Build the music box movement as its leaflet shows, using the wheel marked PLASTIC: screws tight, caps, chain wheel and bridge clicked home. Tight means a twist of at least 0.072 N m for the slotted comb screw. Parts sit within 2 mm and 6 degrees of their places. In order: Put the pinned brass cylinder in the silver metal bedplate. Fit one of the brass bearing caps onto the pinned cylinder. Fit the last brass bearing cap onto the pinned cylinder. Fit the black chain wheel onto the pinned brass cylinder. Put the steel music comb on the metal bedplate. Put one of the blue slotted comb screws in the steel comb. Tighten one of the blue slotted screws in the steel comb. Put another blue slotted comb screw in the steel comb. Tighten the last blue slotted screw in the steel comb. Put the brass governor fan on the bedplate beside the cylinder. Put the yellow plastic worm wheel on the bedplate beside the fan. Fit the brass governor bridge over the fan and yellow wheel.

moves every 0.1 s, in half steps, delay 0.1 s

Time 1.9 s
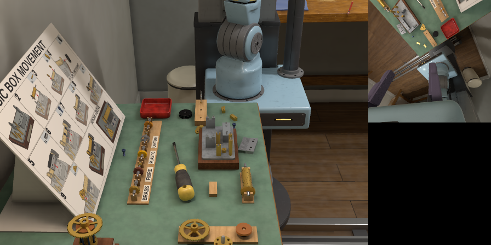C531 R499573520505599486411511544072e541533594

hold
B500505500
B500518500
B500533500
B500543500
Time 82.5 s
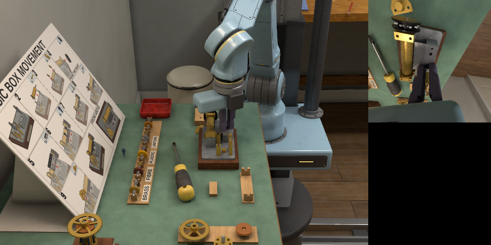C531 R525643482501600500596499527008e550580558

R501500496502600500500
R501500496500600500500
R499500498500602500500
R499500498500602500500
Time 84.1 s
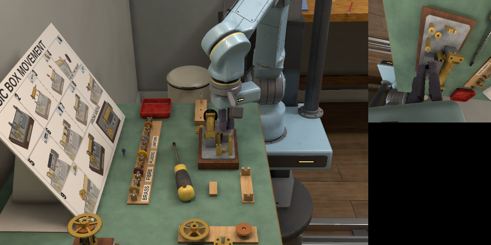C531 R523643481501600501405501470008e559582553

hold
R500498502500500500515
R498498501500500500505
R498500500500492500500
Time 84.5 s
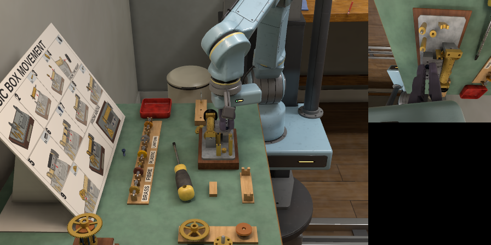C531 R523643482501600500402501479009e559582553

R499502496500454500500
R499500496500416500500
R501500496500400500500
R505500495500396500500
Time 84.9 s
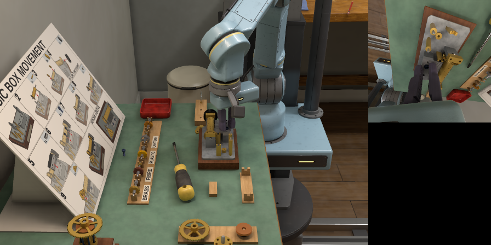C531 R523643481501600500414501449013e558582553

R505500495500394500500
R505500497500394500500
R504500499500396500500
R505500503500396500500
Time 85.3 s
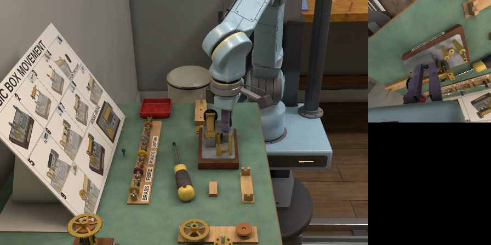C531 R524643480501600500477500403013e555581554

R505500503500408500487
R501500502500448500500
R500500500
hold
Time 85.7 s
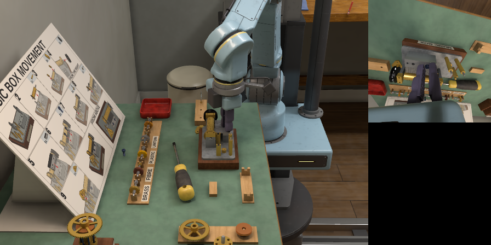C531 R524643481501600500538500407009e553581556

R500500498500500500500
hold
R500500498500514500500
R499500498500554500500
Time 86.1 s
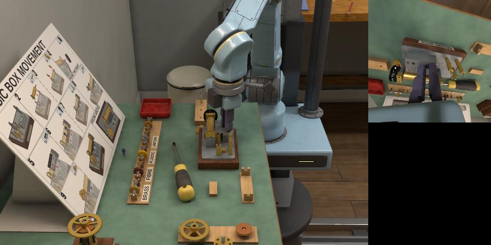C531 R524643481501600500538500408007e553581556

R496500499500588500500
R496500499500602500500
R496500499500606500500
R498500501500606500500
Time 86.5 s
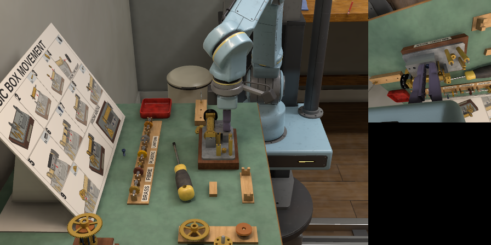C531 R524643481501600501484501401007e555581555

R498500501500604500500
R497500503500604500500
R497500503500606500500
R499500504500586502500
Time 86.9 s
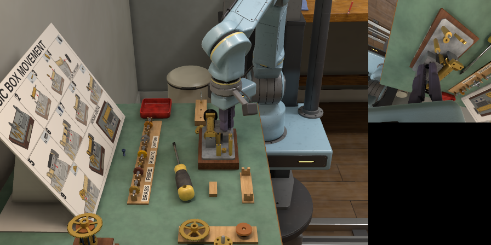C531 R523643481501600501418501443008e558582554

R500500502500542502500
R500500500500512500500
hold
hold
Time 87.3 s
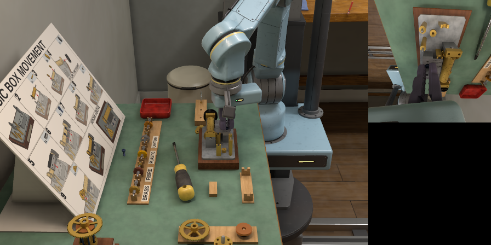C531 R523643482501600500402501479007e559582553

R500500500500500500515
R500500500500500500506
hold
hold
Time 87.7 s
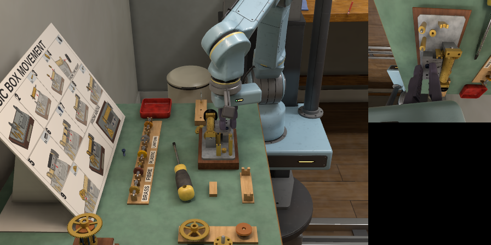C531 R523643482501600501402501479014e559582553

R500496500
R498484500
R488472499500486500500
R467462498500458500500
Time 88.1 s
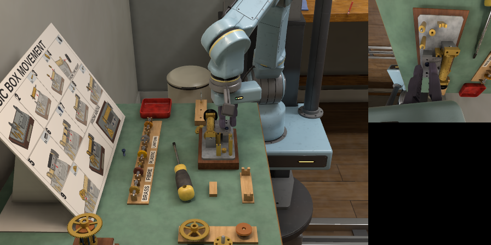C531 R522640482501600501403501478014e559582553

R453466499500434500504
R447480499500420500500
R445492499500414500500
R447498499500410500500
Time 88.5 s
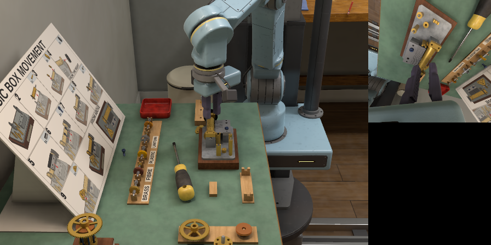C531 R512634481501600500426501433017e554583552

R451500500500408500500
R455502499500410500500
R455504497500410500500
R455504497500408500500
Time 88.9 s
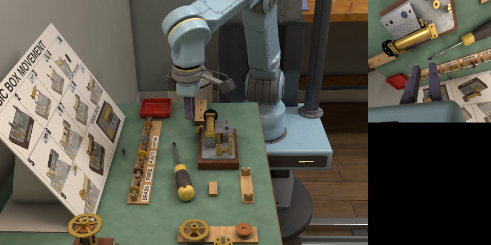C531 R502634481501600500486500401017e546585549

R457504500500408500500
R459506500502408500500
R457508498500406500500
R455508497500404500500
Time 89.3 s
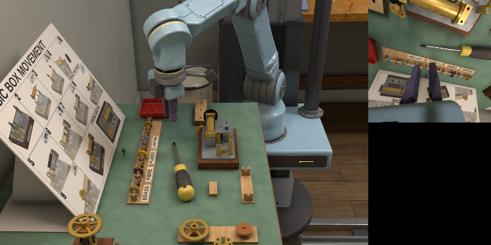C531 R492635480501600500553500415017e538587548

R455510499500404500500
R455510499500404500500
R453512499500404500500
R451514498500404502500
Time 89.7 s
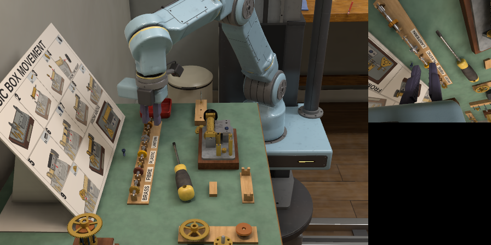C531 R482637480501600501596499472018e530591546

R449518498500404500500
R445524499500406500500
R445530497500410500500
R457530498498428500500
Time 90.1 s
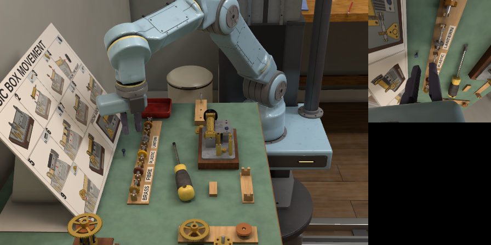C531 R471642479500600501591500542018e520597544

R472530497498454500500
R488518499500478502500
hold
R502500500500500500500
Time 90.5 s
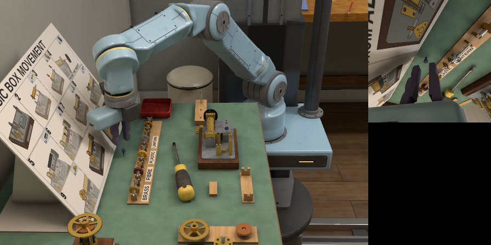C531 R465647479500600500574500567017e514600544

R500500500
R500500500500500500500
R500504498
R501510496
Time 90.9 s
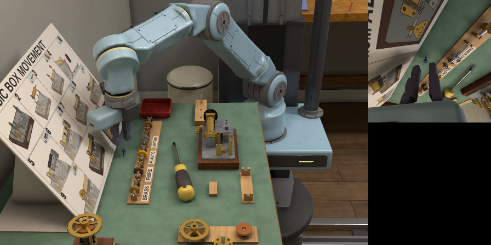C531 R466647479500600500574500567017e515600544

R501518494
R501522494
R499522496
R499516498
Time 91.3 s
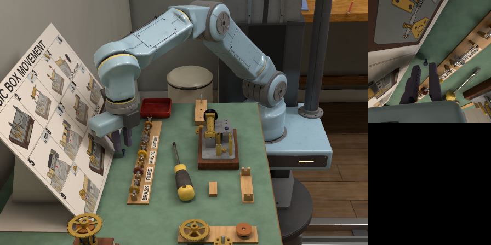C531 R466651478500600500574500567017e514601543

R498508500
R499504498
hold
hold
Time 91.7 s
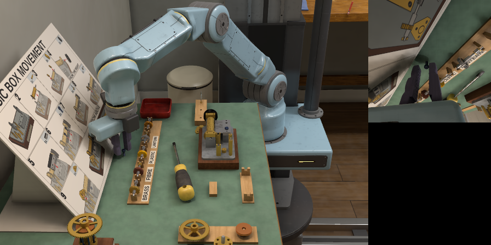C531 R465653477500600500574500567017e514601543

R500500500500500500483
hold
hold
hold
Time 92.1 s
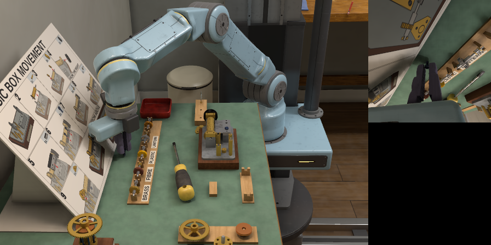C531 R465653477500600500574500567008e514602543

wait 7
R500502500
hold
hold
R500486500500498500500
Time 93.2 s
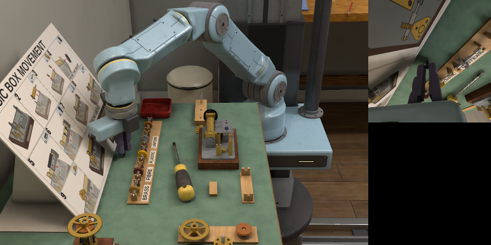C531 R465653477500600500574500567008e514602543

R502464500500494500500
R508432502500484500500
R520410503500472498500
R543404509500460498500
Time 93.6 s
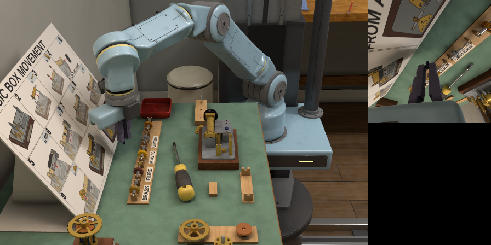C531 R467642478500600500568500574008e515601543

R567412513500450500500
R591430516500442500500
R603456517500440498500
R613480520500438498500
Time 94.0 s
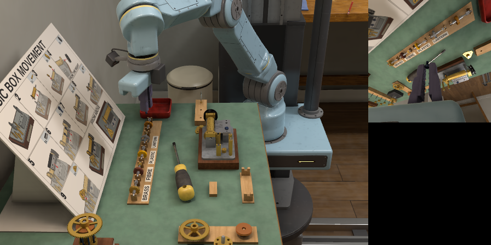C531 R483626481500600500534500594008e522594547

R616500521500436498500
R614516520500440498500
R611528519500446498500
R601542517500454500500
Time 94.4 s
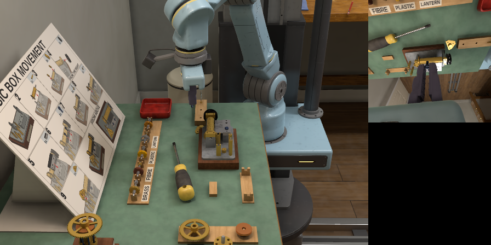C531 R508627485501600500488500599008e536583559

R587552516498462500500
R557546510499474498500
R528534505500486498500
R510520500
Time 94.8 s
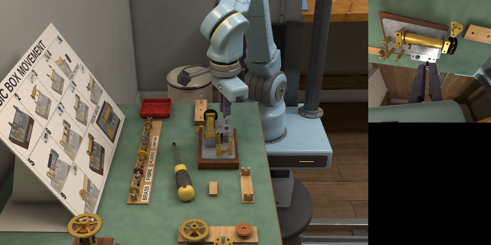C531 R523637488502600500464500593008e544579566

hold
hold
R499504504501500504500
R498510508500498506500
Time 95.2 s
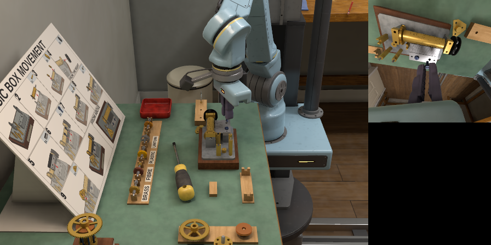C531 R524638489501600501463500593008e544579566

R500510506501498504500
R500508502
R500508498
R500508500
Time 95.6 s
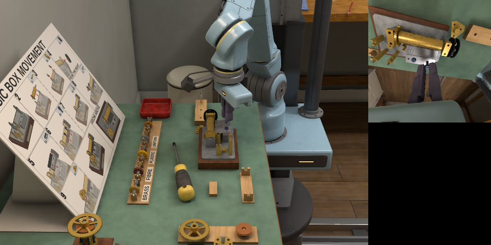C531 R524640490498600501462498592008e545578567

R500510500
R500508500
R500506500
R500506500
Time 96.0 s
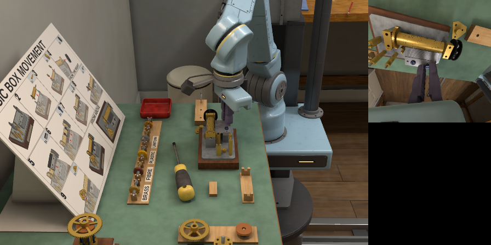C531 R524642489499600501462498592008e545578567

hold
hold
R502502500500544500500
R502502500500586500500
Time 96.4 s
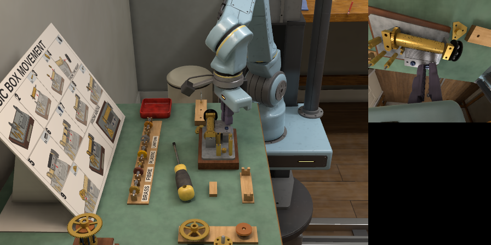C531 R524643489499600501466498594008e545578567

R504502499500600500500
R502502499500602500500
R502502499500604500500
R502502499502604500500
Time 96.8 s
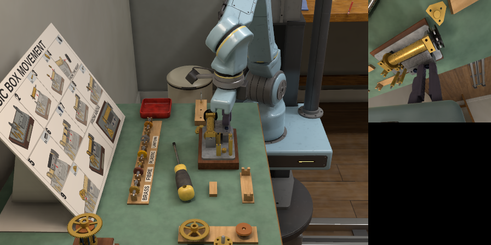C531 R525643489500600502539498592008e546578566

R502502499502602500500
R502502499500602500500
R500502498500602500500
R500502498502602499500e499502496
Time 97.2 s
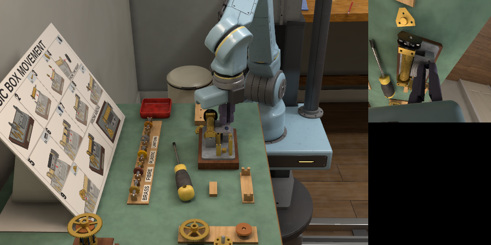C531 R525643489502600502592498539008e548579564

R500502498502604499500
R500502498502604499500
R500502498500602500500
R499502498500602500500
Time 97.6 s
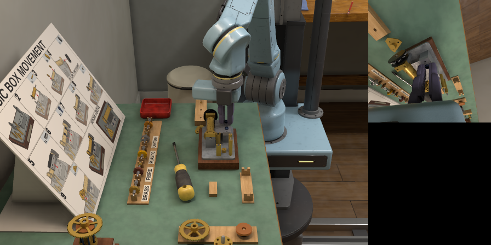C531 R525643488503600501593497463008e548579564

R498502500500602498500
R498502500500602498500
R498502500502604499500
R498502500502600499500
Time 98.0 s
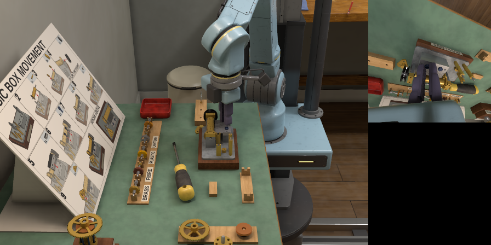C531 R524643487503600499541498409008e550579563

R498502501500600500500
R498502501500600500500
R500502502500600500500
R500502502500598498500
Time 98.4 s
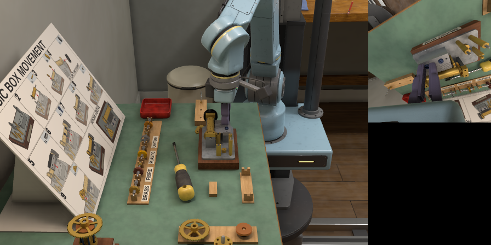C531 R523643488502600498466498406008e552578563

R500502502500596498500
R500502502500596500500
R500502502500596500500
R501502502500596500500
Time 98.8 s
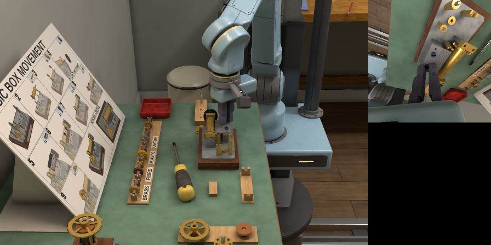C531 R523643488500600498412499453008e554578563

R501502502500598500500
R501502502500590500500
R501502502498556500500
Re495498505
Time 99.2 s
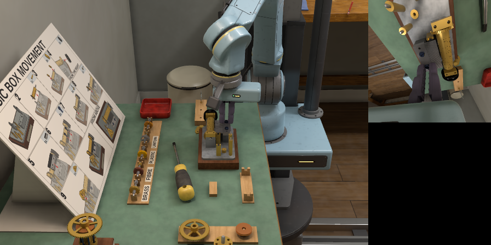C531 R523643489499600499402499519008e556578563

R500502500500502500500
hold
R500502500502500500515
R498500500502500499505
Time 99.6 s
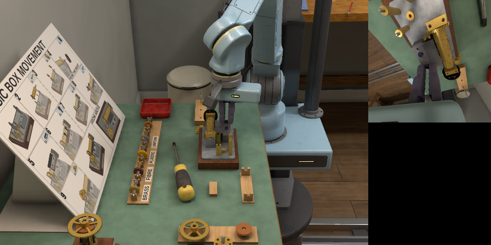C531 R523643489499600498403499522008e556578563

R496500499503492497500
R497500497503456497500
R497500495500418498500
R500500494500402500500
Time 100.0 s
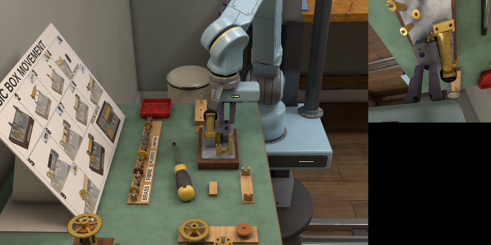C531 R523643488501600500400501500013e555579562

R501500496500400500500
R503500495500398500500
R503500495500398500500
R505500495500398500500
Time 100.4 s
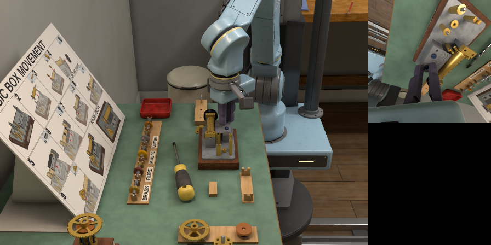C531 R523643487501600500428500430013e553579562

R505500497500400500500
R504500499500398500500
R506500500500400500500
R506500501500400500500
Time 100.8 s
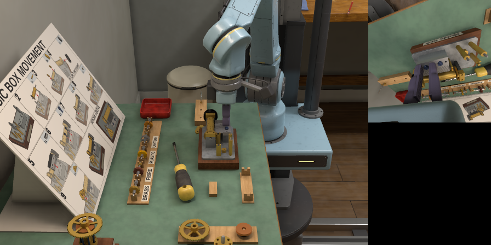C531 R524643487501600500497500400013e551579562

R506500501500398500500
R505500503500398500500
R505500503500398500500
R503500505500400500500
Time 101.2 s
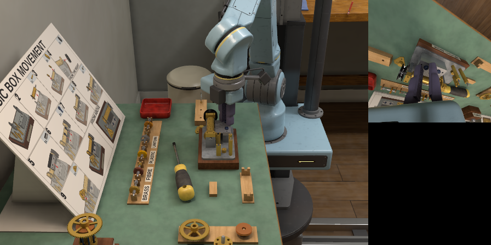C531 R525643487501600500568499426013e550578563

R503502505500400502500
R501500504500398502500
R501500504500398500500
R499500506500400500500
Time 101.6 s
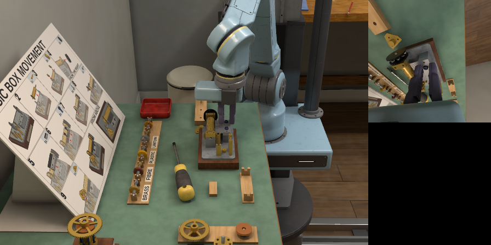C531 R526643488501600500600499494013e549578565

R499500506500402500500
R499500506500402500500
R497500503500402500500
R497498503498404500500
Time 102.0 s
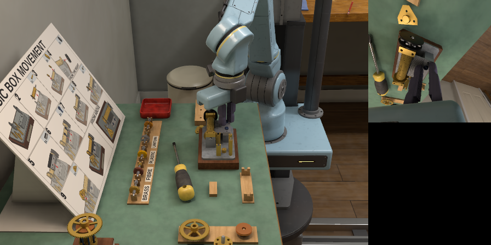C531 R525643490501600501577499564013e548578566

R495500503498404500500
R495500503500402500500
R494500500500402500500e483502502
R494500499500400500500
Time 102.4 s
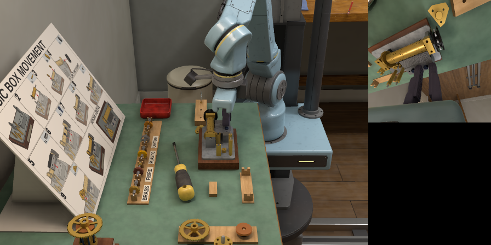C531 R525643490501600500514500599013e547578567

R495500497500410500487
R499502498500446500500
hold
R500500500500498500500
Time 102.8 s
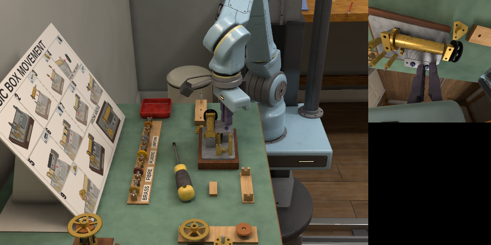C531 R524643489501600500462500593008e544578567

hold
hold
R500500502500510500500
R502500500500548500500
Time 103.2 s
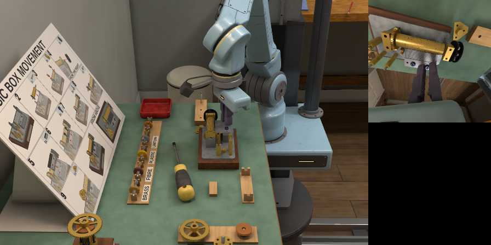C531 R524643489501600500463500593008e544578567

R502500500500584500500
R504500501500598500500
R504500499500602500500
R504500499500602500500
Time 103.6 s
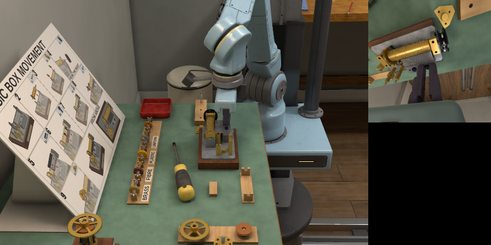C531 R524643489501600500523500597008e545578567

R502500499500602500500
R502500499500602498500
R502500499500600498500
R502500499502600500500
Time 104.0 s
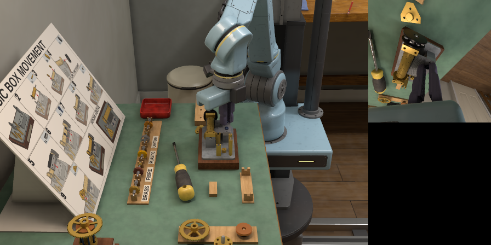C531 R525643489501600500585499553008e547578566

R502500499502600500500
R500500498502602500500
R500500498500602500500
R500500498500600498500
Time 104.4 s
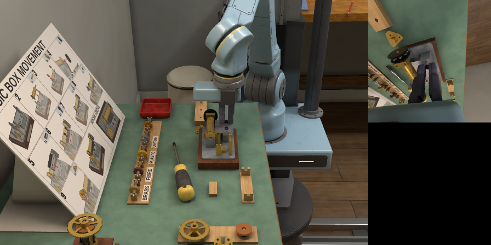C531 R525643488501600500598499479008e549578565

R500500498500602498500
R500500498502602499500
R498500500502600499500
R498500500500602500500
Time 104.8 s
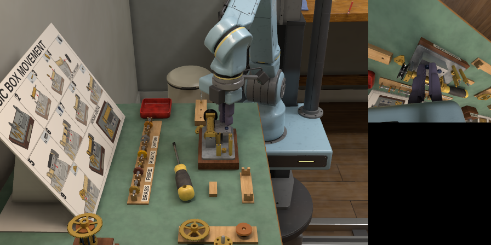C531 R525643488501600500556500417008e550578563

R498500500500602500500
R498500500500602498500
R498500500500600498500
R498500501500600500500
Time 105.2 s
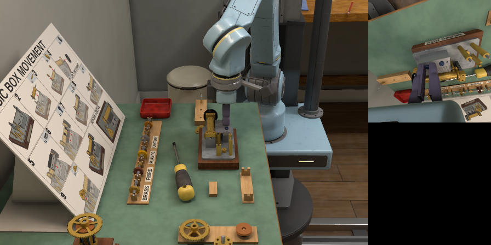C531 R524643487501600500482500402008e552579562

R498500501500602500500e500500500
R500498502500602500500
R500498502500600500500
R500498502500600500500
